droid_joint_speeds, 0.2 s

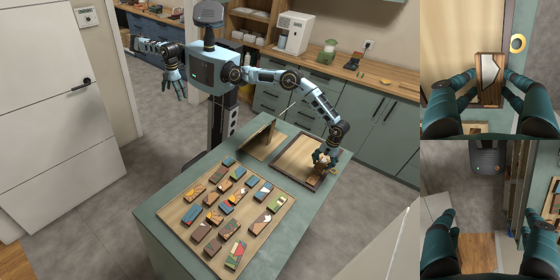R joints 111 14 -82 101 113 -98 1, 347 29 1169, 0 0 -100, 0 100 0, 112, tips 19 -66 131, 19 66 131, -19 66 131, -19 -66 131. L joints 31 112 -106 52 -19 59 4, 36 776 939, 0 0 -100, -1 100 0, 39, tips 19 27 130, 19 -28 131, -19 -29 131, -19 27 131. Torso joints 749. Base. Camera 1017 886 1787, -56 -50 -66, -68 74 2

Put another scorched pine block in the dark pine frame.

[0.00, -0.01, 0.00, -0.01, 0.00, 0.00, 0.00, 0.00, 0.000, 0.000, 0.000, 0.000, 0.000, 0.000, 0.000, 0.000, 0.000, 0.000, 0.000, 0.000, 0.00, -0.01, 0.00, -0.02, 0.00, 0.01, 0.00, 0.78, 0.000, 0.000, 0.000, 0.000, 0.000, 0.000, 0.000, 0.000, 0.000, 0.000, 0.000, 0.000, 0.000, -0.020, 0.001, 0.00]
